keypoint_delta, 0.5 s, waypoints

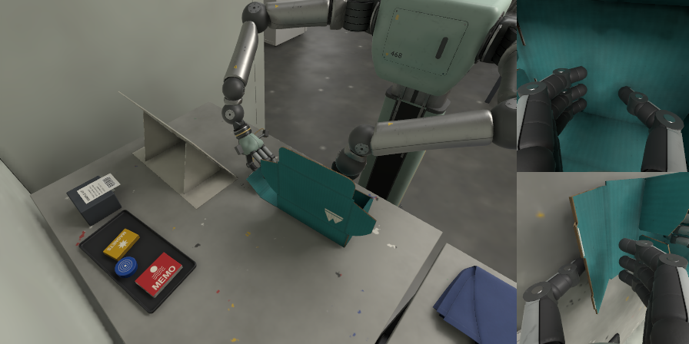R 1 748 741, 44 77 -46, 60 -63 -49, 40, tips 0 -30 145, 23 28 147, 0 28 146, -23 28 147. L 180 756 584, -20 97 10, 76 22 -62, 39, tips 0 29 144, 23 -28 146, 0 -28 146, -23 -28 146. Base. Camera 1583, -2 71 71, 100 3 0

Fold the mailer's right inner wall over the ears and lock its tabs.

R526492477497503503502497498t500500500i500500500m500500500r500500500 L503517498507502496487493512t500513503i500500500m500499500r500500500 B500500500
